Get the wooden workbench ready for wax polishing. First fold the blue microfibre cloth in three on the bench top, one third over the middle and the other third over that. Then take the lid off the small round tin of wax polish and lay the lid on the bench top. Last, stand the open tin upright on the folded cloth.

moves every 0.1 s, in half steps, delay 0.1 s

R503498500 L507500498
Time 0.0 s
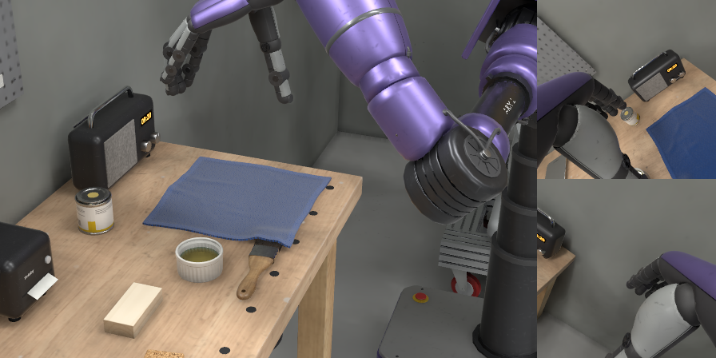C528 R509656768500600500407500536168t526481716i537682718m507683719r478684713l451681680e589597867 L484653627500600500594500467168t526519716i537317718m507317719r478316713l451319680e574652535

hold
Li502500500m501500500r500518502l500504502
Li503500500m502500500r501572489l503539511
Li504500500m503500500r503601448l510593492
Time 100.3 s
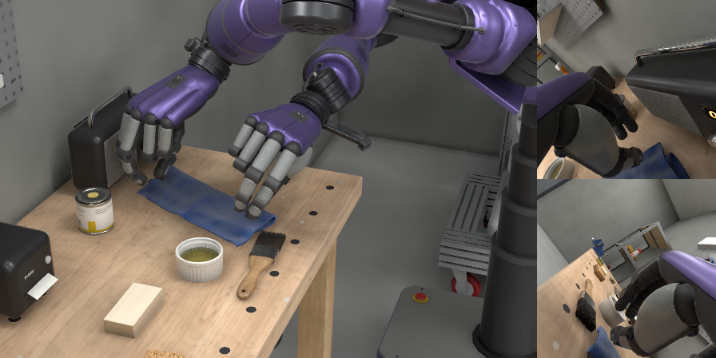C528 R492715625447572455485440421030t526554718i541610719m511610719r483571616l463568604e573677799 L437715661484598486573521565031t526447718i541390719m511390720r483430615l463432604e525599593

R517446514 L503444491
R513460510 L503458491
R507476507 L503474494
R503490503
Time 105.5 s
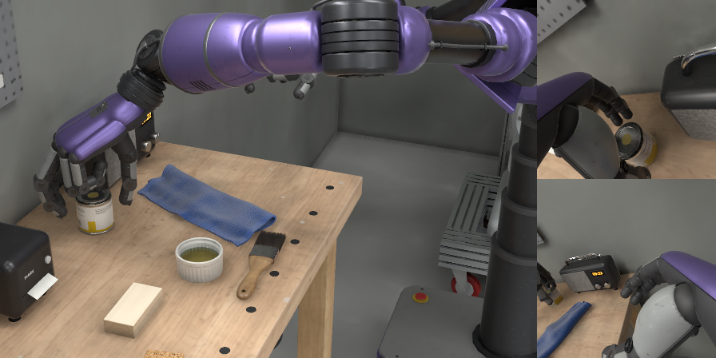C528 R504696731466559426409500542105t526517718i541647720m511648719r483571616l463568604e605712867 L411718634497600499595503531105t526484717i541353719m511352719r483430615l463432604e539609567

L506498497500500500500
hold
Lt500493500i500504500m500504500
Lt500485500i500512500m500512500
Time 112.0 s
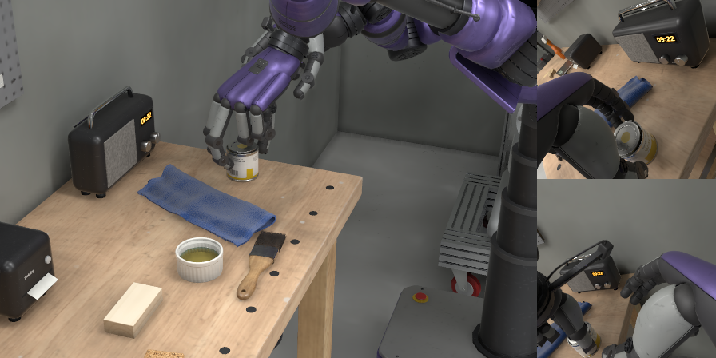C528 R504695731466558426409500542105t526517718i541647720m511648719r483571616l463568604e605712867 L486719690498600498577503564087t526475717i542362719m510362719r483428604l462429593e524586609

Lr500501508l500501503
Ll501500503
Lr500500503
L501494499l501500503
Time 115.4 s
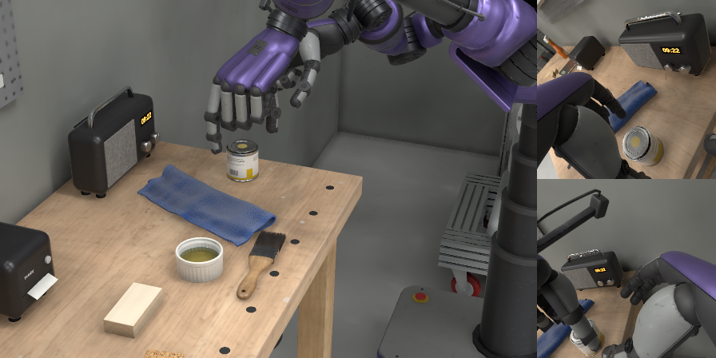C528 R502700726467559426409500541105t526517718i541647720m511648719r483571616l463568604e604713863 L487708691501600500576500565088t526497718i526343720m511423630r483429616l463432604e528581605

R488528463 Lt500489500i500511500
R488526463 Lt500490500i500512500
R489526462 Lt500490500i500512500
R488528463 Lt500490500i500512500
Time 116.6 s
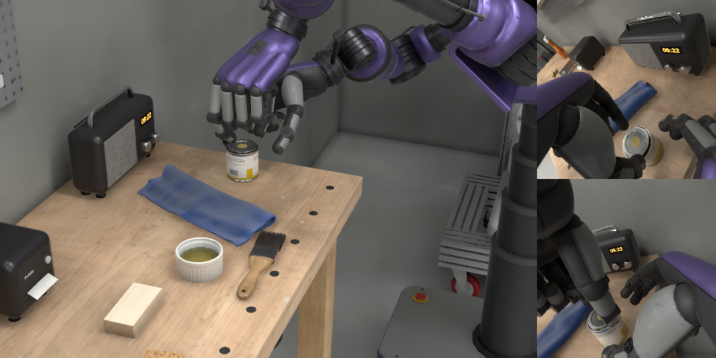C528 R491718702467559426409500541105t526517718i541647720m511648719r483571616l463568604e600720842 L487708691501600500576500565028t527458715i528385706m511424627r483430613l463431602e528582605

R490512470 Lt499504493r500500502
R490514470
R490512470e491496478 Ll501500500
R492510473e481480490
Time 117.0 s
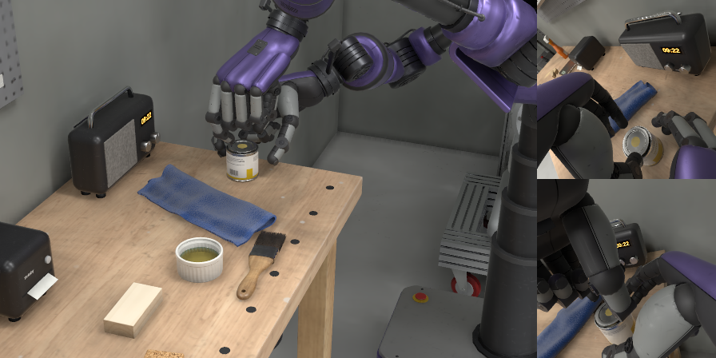C528 R489721696467559426409500541105t526517718i541647720m511648719r483571616l463568604e599720837 L487708691501600500576500565034t527460706i527376707m511424630r483430616l462432605e528582605

R495508482e479474499
R497504489e482476505
R500500494
hold
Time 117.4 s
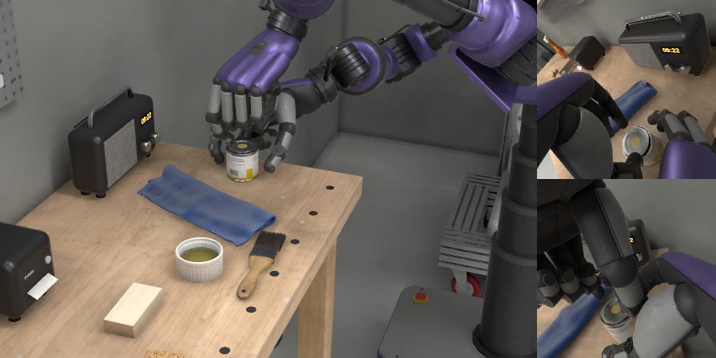C528 R487723692466558426409500542105t526517718i541647720m511648719r483571616l463568604e595716835 L487708691501600500576500565035t527461706i527376707m511424630r483430616l463431604e528582605

hold
Rt500505500i500496500m500496500
Rt500513500i500488500m500488500
Ri500488500m500488500
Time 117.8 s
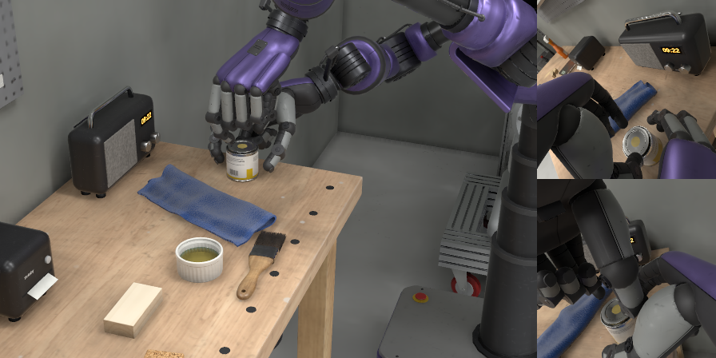C528 R487723692466559426409500542099t526520718i541645720m511645720r483571616l463568604e595716835 L487708691501600500576500565035t527461706i527376707m511424630r483430616l463431604e528582605

Rt500510500i500488500m500488500
Rt500509500i500488500m500487500
Rt500509500i500488500m500488500
Rt500510500i500499500m500500499
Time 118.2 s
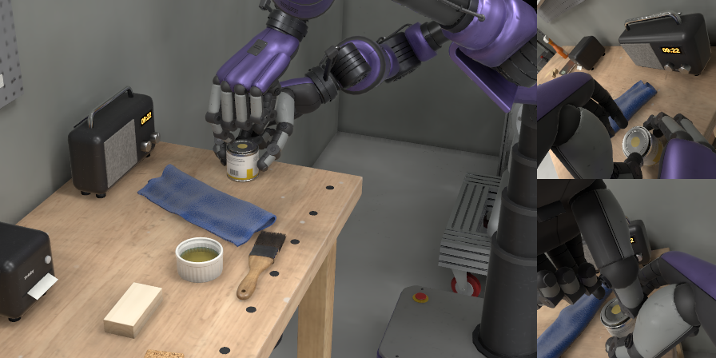C528 R487723692466559426409500542068t526534718i541628720m511628720r483571616l463568604e595716835 L487708691501600500576500565035t527461706i527376707m511424630r483430616l463432604e528582605

Rt500510498i499497499m500496498r500500498l500500498
Rt502526494i499488497m499487496r500500495l501501496
Rt503540489i498477495m499477493r500500495l501501495
Rt504541488i498478495r500500495l501501496
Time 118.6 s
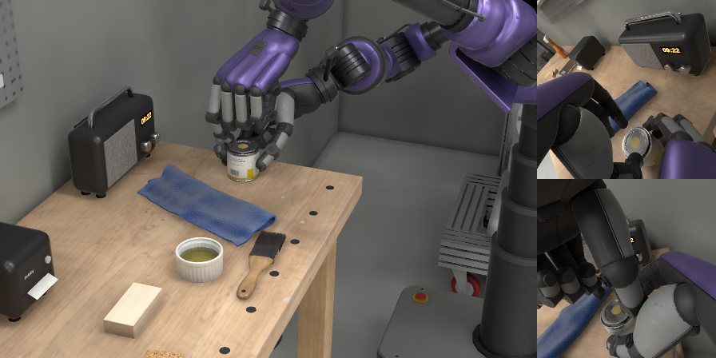C528 R487723692466559426409500542064t526537718i541626719m511627719r483571612l463569601e595716835 L487708691501600500576500565035t527461706i527376707m511424630r483430616l463431604e528582605

Rt504545487i497475494m499475492r500501495l501501496
Rr500501495l501501496
Rr500501495l501501496
Ri498476495m499476493r499501495l500501496
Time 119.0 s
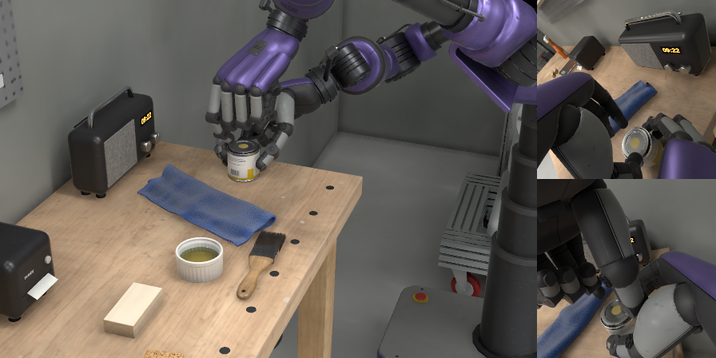C528 R487723692466559426409500542063t527537718i541625719m511626719r483571606l463570595e595716835 L487708691501600500576500565035t527461706i527376707m511424630r483430616l463431604e528582605

Ri498477495r499501495l500501496
Rt503544488m499477493r499501496l500501496
Rt503541489i498479495m499478493r500502497l500501497
Rt503539490i498480496m499479494r500502498l500501498 L501502499
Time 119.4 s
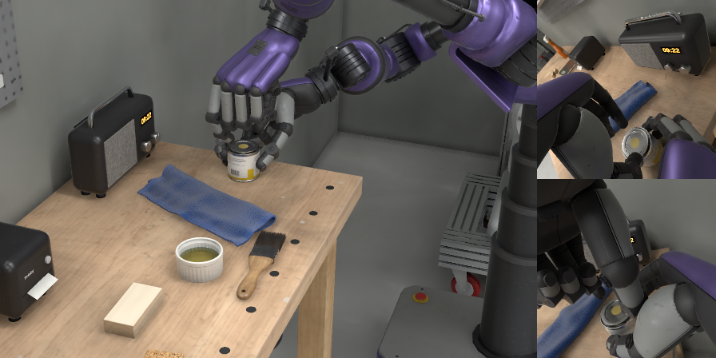C528 R487723692466559426409500542063t526536718i542625719m511626719r482572600l462572590e595716835 L487708691501600500576500565035t527461706i527376707m511424630r483430616l463431604e528582605

Rt503538490m499480494r499503498l500501499 L500504497
Rt503537491i498481496 L499510496
Rm500481494 L499512496500500503500
Rt503536492i498482496 L501514499
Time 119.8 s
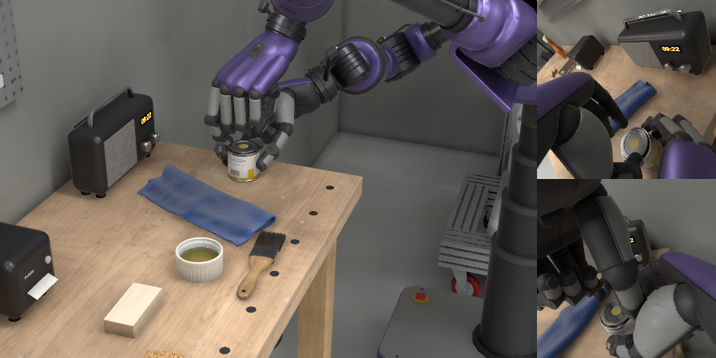C528 R487723692466559426409500542063t526536718i542625720m511626719r482575598l461573589e595716835 L486710690501600500576500565035t527461706i527376707m511424630r483430616l463432604e528582605

L503512500
Rt502535492m499482495 L503512500e482520516
L501510499e482522513
L503506497
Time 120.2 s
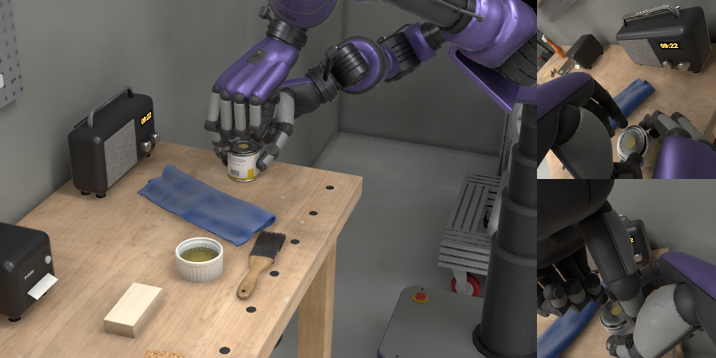C528 R487723692466559426409500542063t526536718i542625720m511626719r482575598l461573589e595716835 L486714690500600500576500565035t527461706i527376707m511424630r483430616l463432604e527584606

L504504499
L503504500
hold
Li500501500
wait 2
L503500500
L503498500t500495499i500506499
Lm500500498r500500498l500500498
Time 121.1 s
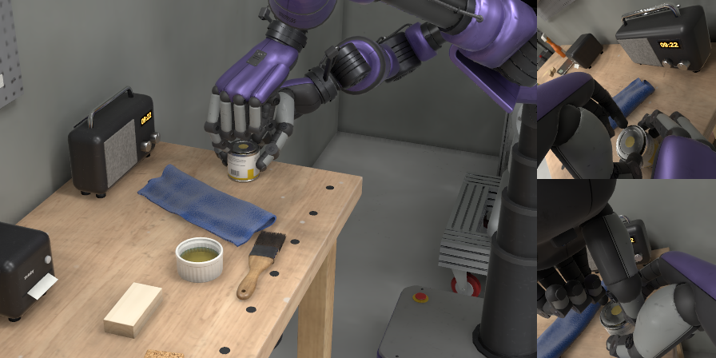C528 R487723692466559426409500542063t526536718i542625720m511626719r482575598l461573589e595716835 L486714690500600500576500565035t527460705i527375707m511424630r483430616l463432604e526585605

Lm500500496r500500496l500500497
Li500504499
Lm500500498l501500498
Lm500500499r500499499
L503498500
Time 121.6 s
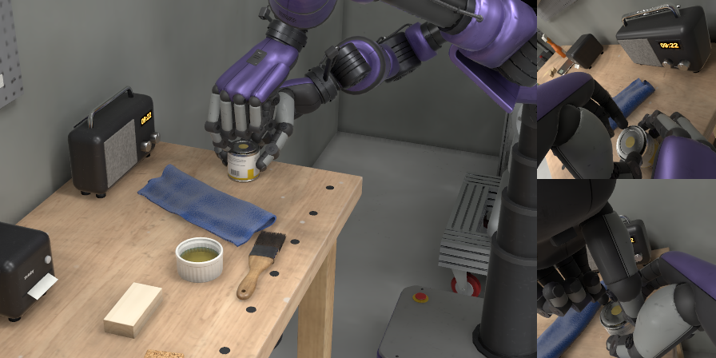C528 R487723692466559426409500542063t526536718i542625720m511626719r482575598l461573589e595716835 L486714690499600500576500565032t526459705i527377707m511424626r483430612l463431601e526585606

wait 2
Lt501497499i501503499m500500499r500500499
Lt501496499i501504499m500500498l500499499
Lt501495498i501505498r500500498
Lt501495498l500500499
L501500499t501494498i501506497m500500499l501500499
Lt501493498i501507497r499499499
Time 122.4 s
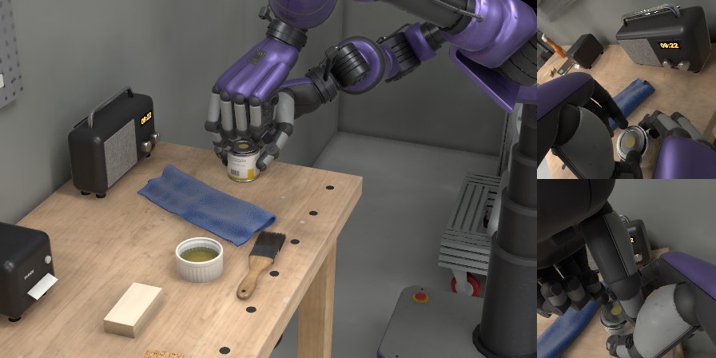C528 R487723692466559426409500542063t526536718i542625720m511626719r482575598l461573589e595716835 L486713690500600500576500565030t527457704i527379706m511424623r483429610l463431599e526584605

Lt501492497i501508497m500500498r499499498l501500499
L503496500t501491497
L503494500t501490497i501509497l500500499
L503492500
Lt501488496i502511496m500500499r500499499l501499499
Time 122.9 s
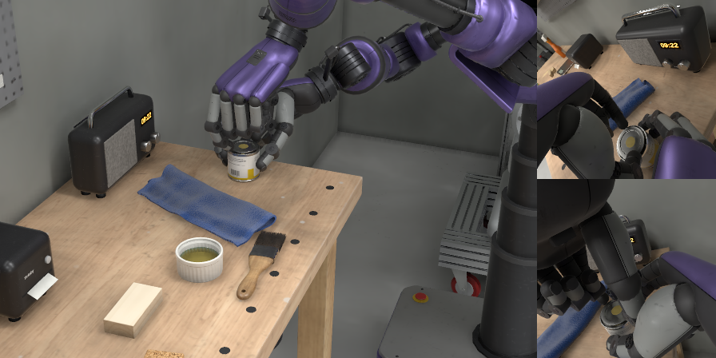C528 R487723692466559426409500542063t526536718i542625720m511626719r482575598l461573589e595716835 L486714690500600500576500565030t527458703i527379705m511424621r482429608l463431598e527584605

L503492500
Rt503535492 L501490499
Lt501486496i502513495m500500499r500500499l500500499
L503490500
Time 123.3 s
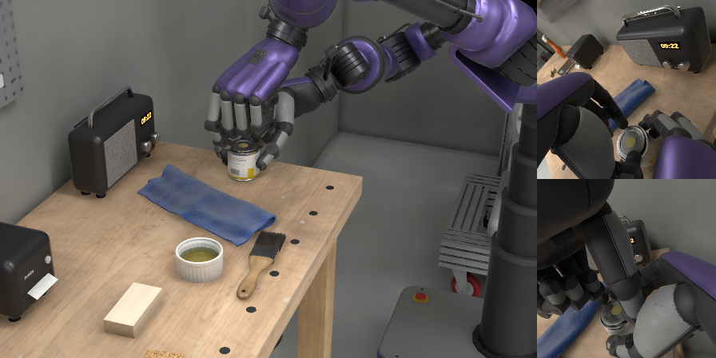C528 R487723692466559426409500542063t527536718i542625720m511626719r482575598l461573589e595716836 L486713690499600500576500565030t527458703i528379705m511424621r483428607l463430597e527584605

Rt502536491 L503490500t501485495i502514495m500500498r500500498
L503488500
hold
Rt501539490i497480495m499481494 L503488500t501484494i502516494r500499499l501500499
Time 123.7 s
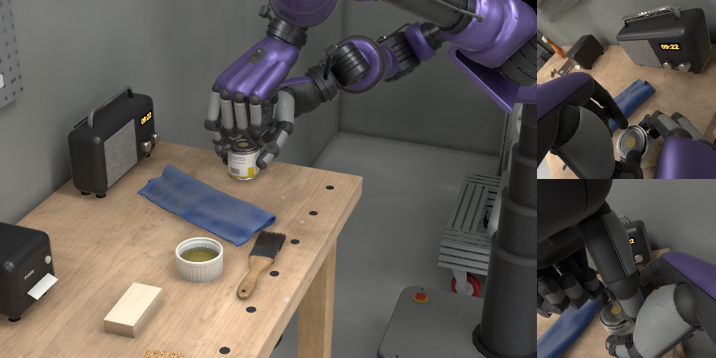C528 R487722692466558426409500541063t528536718i542625720m511626719r482575598l461573589e595716836 L486712690499600500576500565029t527457703i528379705m511424619r483428606l462430596e527584605

L503488500
Rt502540490i497479495m499480494 L503490500t501482494i502517493m500499499r499499499l501500499
Rt503541489 L504496499
Rm499479494 Lt501481494i503518493m500500498r500499499l501499499
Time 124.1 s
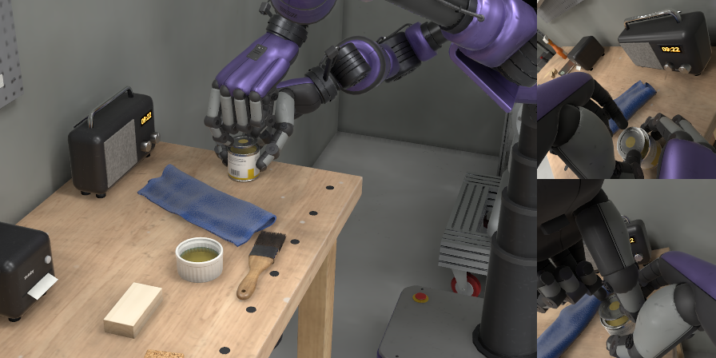C528 R487723692466559426409500542063t526536718i541624719m511626719r482575598l461573589e595716836 L486711690499600500576501565029t528457702i527379705m511423618r483428605l462430595e528583605

L503496500
L503494500t501479493i503520493m500500499r500499498l501500499
L503492500
L503490500t501478492i503521492m500499499l500500499
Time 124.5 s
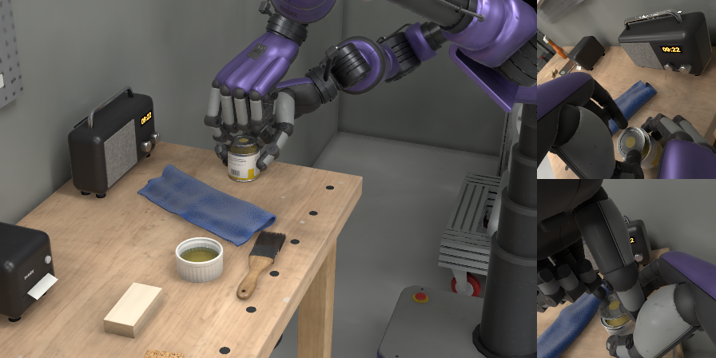C528 R487723692466559426409500542063t526536718i541624719m511626719r482575598l461573589e595716835 L486710690499600500576500565029t528457702i527379704m511423616r483427604l463429594e528583605

L501486499
L501482499t501476492i504522491m500500499r499500499l501500499
L503478500
L503476500t501475492i504524491m500500499r500499499
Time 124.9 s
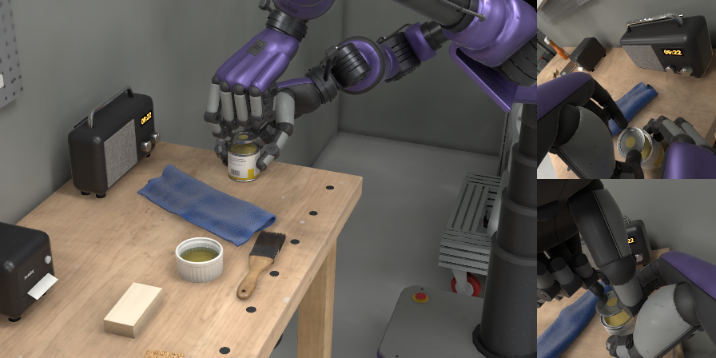C528 R487723692466559426409500542063t527536718i541624719m511626719r482575598l461573589e595716835 L486707690499600500576500565030t528457702i527379704m511422615r483427603l462429593e529581604

L503484500
Lt501474491i504525490m500500499r500499499l500499499
hold
Lt502472490i505526490m500500499r499500498
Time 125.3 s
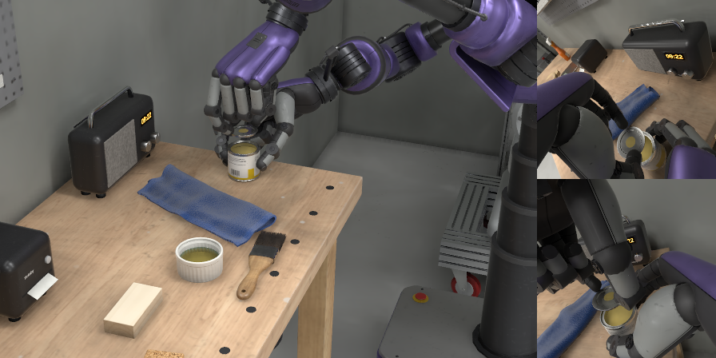C528 R487723692466559426409500542063t527536718i541624719m511626719r482575598l461573589e595716835 L486704690499600500576500565030t528457702i527379704m511422614r483426602l462428593e530580603

hold
Lt502471490i505527489m500499499l501500499
L498496493t501473490i504526489m500499498r500499498l501499498
L491494483t501477492i503522492m500499497
L478492465t500481494i502518494r500498498l500499498e498522476
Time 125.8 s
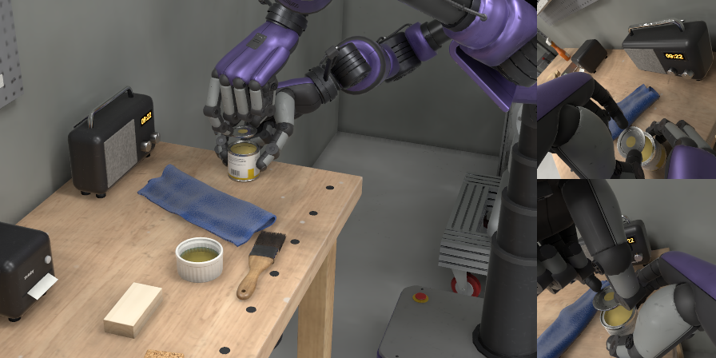C528 R487723692466559426409500542063t527536718i541624719m511626719r482575598l461573589e595716835 L486704690499600500576501565030t529457702i528379704m511422613r482426600l462428591e530580603

L462488441t500484495i502515495m500500498e506528453
L451492424t500486495i502514495e512532442
L446498417t500487496i502512496e513534443
L446508417t500488496i502511496e510536449
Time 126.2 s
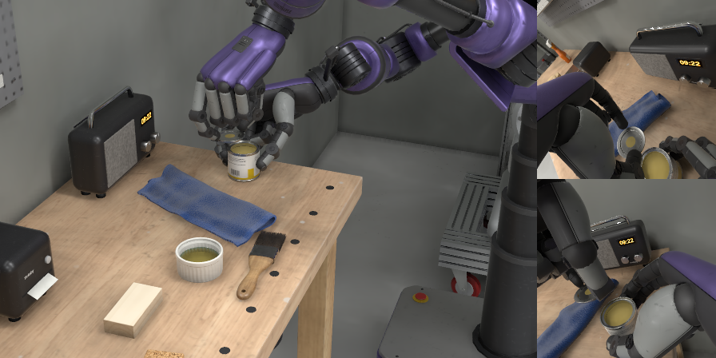C528 R487723692466559426409500542063t526536718i541624719m511626719r482575598l461573589e595716835 L478703678500600500576500564030t529457702i528379704m511421610r482424598l461427589e534584590

L445512416t500489496e508536457
L445514416t499489497i501510497e506536465
L446514415t499490497e505536469
L445514416
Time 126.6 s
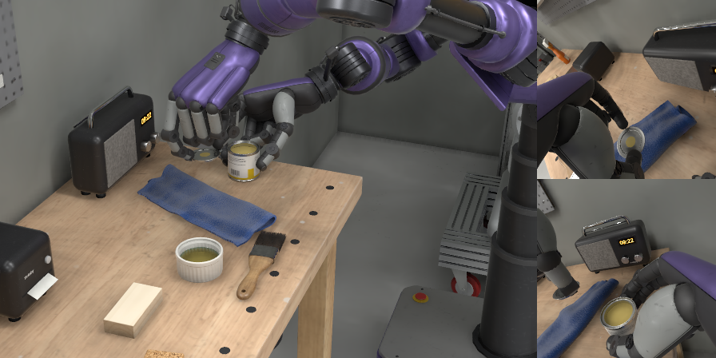C528 R487723692466559426409500542063t527536718i541624719m511626719r482575598l461573589e595716835 L465706661502600501577498564030t529457702i528379704m511421609r482424598l461427589e540592575

L445512416t500490497
L445514416i501509497
L445514416
L445516416e496530490
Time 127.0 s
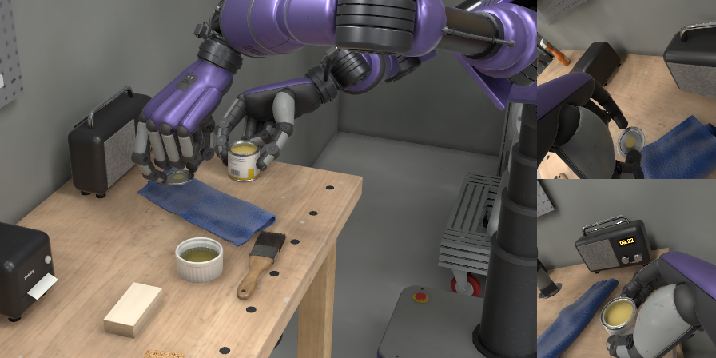C528 R487723692466559426409500542063t526536718i541624719m511626719r482575598l461573589e595716835 L452710642502600501577498564031t528457702i527379704m511421609r482424598l461427589e545600564

L446520417
L458536434
L477556461
L493564485
